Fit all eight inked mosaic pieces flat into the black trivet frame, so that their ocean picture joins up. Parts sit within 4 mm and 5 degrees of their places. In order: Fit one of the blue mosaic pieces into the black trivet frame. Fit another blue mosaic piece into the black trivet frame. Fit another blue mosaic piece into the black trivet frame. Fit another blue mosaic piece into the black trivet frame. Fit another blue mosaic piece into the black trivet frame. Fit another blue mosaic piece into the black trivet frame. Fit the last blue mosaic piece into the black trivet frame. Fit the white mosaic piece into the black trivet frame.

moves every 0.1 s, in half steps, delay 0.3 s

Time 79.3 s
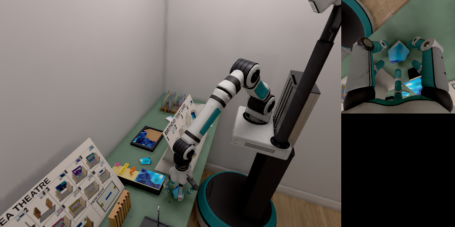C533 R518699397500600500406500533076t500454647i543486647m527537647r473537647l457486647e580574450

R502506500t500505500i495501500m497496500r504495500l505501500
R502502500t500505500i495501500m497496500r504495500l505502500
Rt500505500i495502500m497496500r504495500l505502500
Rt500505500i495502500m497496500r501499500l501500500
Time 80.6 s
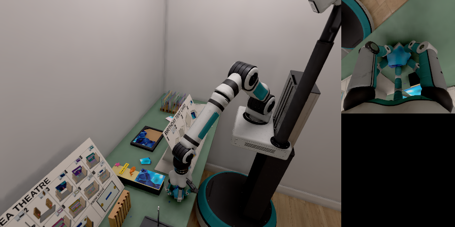C533 R517704397500600500405500532049t500468646i533489646m518525646r481528647l468489647e578576449

Rt500503499i491503497m496495498r505492497l509504497
Rt500504498i490503496m496494497r506491496l510504496
Ri489503496m495493497r506490496l511504496
hold
hold
R502502502
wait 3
R504500501
hold
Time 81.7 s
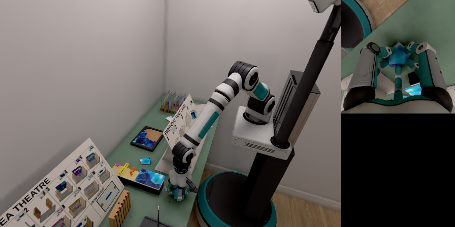C533 R517703397500600500405500532041t500473645i530490646m516522645r482525646l470489646e578576449

R502498502i489504496
R502494502
R502488502
R502478500
R502472500
R502470500
R502474500
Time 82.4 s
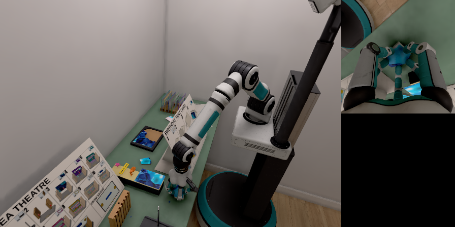C533 R517702398500600500405500532041t500473645i530490646m516522645r483525646l470489646e579576449

R502484500
hold
hold
hold
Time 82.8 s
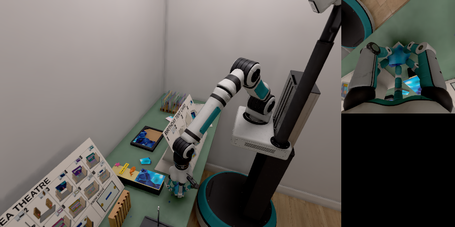C533 R517697397500600500405500532041t500473645i530490646m516522645r483525646l470489646e580573451

R503462503
R503424503
R502394502497496503500
R502384502494490507500
R503378503492486510500
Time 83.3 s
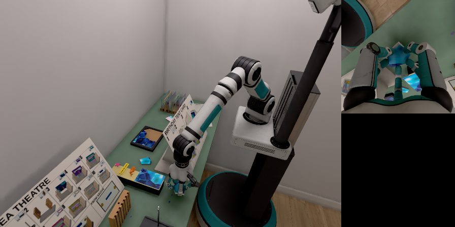C533 R517691397500600500405500532041t500473645i530490646m516522645r483525646l470489646e581572452

R504378501492486510500
R503378503494484511500
R500380508493480513500
R495384523493480515500
